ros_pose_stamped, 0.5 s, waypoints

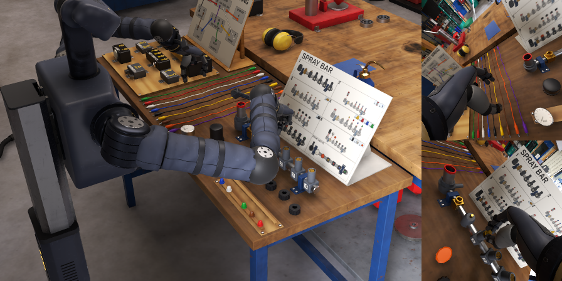R 616 -12 974, 4 3 -100, 86 51 5, 6, tips 15 35 124, 23 55 126, 6 55 126, -10 42 60, -22 40 55. L 496 327 1062, 0 0 -100, -98 -18 0, 60, tips 15 -9 124, 24 -84 125, 6 -85 126, -10 -40 66, -21 -39 60. Base. Camera -232 -1348 1985, 35 76 -55, 89 -45 -5
right_pose: {position: {x: 0.6159, y: -0.0123, z: 0.9737}, orientation: {x: 0.497, y: 0.867, z: 0.021, w: 0.010}}
right_gripper: {position: 0.0057}
right_thumb: {thumb_x: 0.0151, thumb_y: 0.0346, thumb_z: 0.1242}
right_index: {index_x: 0.0235, index_y: 0.0554, index_z: 0.1256}
right_middle: {middle_x: 0.0063, middle_y: 0.0551, middle_z: 0.1257}
right_ring: {ring_x: -0.0096, ring_y: 0.0415, ring_z: 0.0604}
right_little: {little_x: -0.0216, little_y: 0.0403, little_z: 0.0551}
left_pose: {position: {x: 0.4963, y: 0.3274, z: 1.0616}, orientation: {x: -0.769, y: 0.639, z: -0.001, w: 0.000}}
left_gripper: {position: 0.0604}
left_thumb: {thumb_x: 0.0147, thumb_y: -0.0090, thumb_z: 0.1244}
left_index: {index_x: 0.0239, index_y: -0.0840, index_z: 0.1254}
left_middle: {middle_x: 0.0059, middle_y: -0.0846, middle_z: 0.1255}
left_ring: {ring_x: -0.0103, ring_y: -0.0402, ring_z: 0.0662}
left_little: {little_x: -0.0212, little_y: -0.0395, little_z: 0.0598}
base: {forward: 0.0000, left: 0.0000, turn_left: 0.000}

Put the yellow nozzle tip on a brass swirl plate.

right_pose: {position: {x: 0.6154, y: -0.0120, z: 0.9631}, orientation: {x: 0.497, y: 0.868, z: 0.017, w: 0.011}}
right_gripper: {position: 0.0066}
right_thumb: {thumb_x: 0.0151, thumb_y: 0.0336, thumb_z: 0.1242}
right_index: {index_x: 0.0236, index_y: 0.0566, index_z: 0.1255}
right_middle: {middle_x: 0.0063, middle_y: 0.0561, middle_z: 0.1257}
right_ring: {ring_x: -0.0097, ring_y: 0.0416, ring_z: 0.0601}
right_little: {little_x: -0.0213, little_y: 0.0404, little_z: 0.0551}
left_pose: {position: {x: 0.4962, y: 0.3272, z: 1.0619}, orientation: {x: -0.769, y: 0.639, z: -0.001, w: 0.001}}
left_gripper: {position: 0.0601}
left_index: {index_x: 0.0239, index_y: -0.0842, index_z: 0.1254}
left_middle: {middle_x: 0.0059, middle_y: -0.0847, middle_z: 0.1255}
left_ring: {ring_x: -0.0103, ring_y: -0.0402, ring_z: 0.0661}
left_little: {little_x: -0.0217, little_y: -0.0393, little_z: 0.0592}
base: {forward: -0.0002, left: 0.0000, turn_left: 0.000}
